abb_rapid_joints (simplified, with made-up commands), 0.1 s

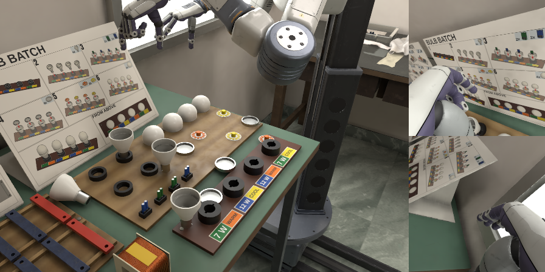R joints 14 13 -46 128 -2 -75 25, 449 30 988, 30 16 -94, 83 44 34, 96, tips 15 -12 123, 21 106 124, 4 106 125, -13 107 122, -28 104 102. L joints 33 55 -23 125 40 -95 49, 511 311 1072, 2 2 -100, -98 -19 -2, 51, tips 15 -2 124, 16 -91 125, 6 -44 75, -10 -40 66, -22 -39 60. Torso joints 782. Base. Camera 345 1159 1358, 0 -84 -55, -100 -1 1
T_ROB_R: MoveAbsJ [14.1,12.7,-45.8,127.9,-2.5,-75.4,25.0], v10, fine, tool0;
T_ROB_R: g_MoveTo 96.0;
T_ROB_R: Set_thumb [14.9,-12.1,123.1];
T_ROB_R: Set_index [21.1,105.7,124.2];
T_ROB_R: Set_middle [4.0,106.3,125.3];
T_ROB_R: Set_ring [-12.5,106.7,121.6];
T_ROB_R: Set_little [-28.1,104.4,102.2];
T_ROB_L: MoveAbsJ [32.5,55.4,-23.1,125.0,40.2,-94.5,48.9], v10, fine, tool0;
T_ROB_L: g_MoveTo 51.0;
T_ROB_L: Set_thumb [15.3,-1.5,124.4];
T_ROB_L: Set_index [15.7,-90.9,125.4];
T_ROB_L: Set_middle [6.1,-44.0,74.8];
T_ROB_L: Set_ring [-10.0,-39.8,66.1];
T_ROB_L: Set_little [-21.6,-38.7,59.7];
Set_torso [781.5];
Set_base [0.0,0.0,0.0];

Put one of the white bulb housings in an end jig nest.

T_ROB_R: Set_thumb [14.9,-12.0,123.1];
T_ROB_L: MoveAbsJ [29.7,55.8,-23.0,120.1,33.4,-92.4,53.3], v300, fine, tool0;
T_ROB_L: g_MoveTo 43.6;
T_ROB_L: Set_thumb [14.8,-11.2,124.5];
T_ROB_L: Set_index [15.2,-81.7,125.5];
T_ROB_L: Set_middle [6.1,-43.5,73.7];
T_ROB_L: Set_ring [-10.0,-40.8,65.6];
T_ROB_L: Set_little [-21.4,-38.8,59.6];
Set_base [0.0,0.1,0.0];
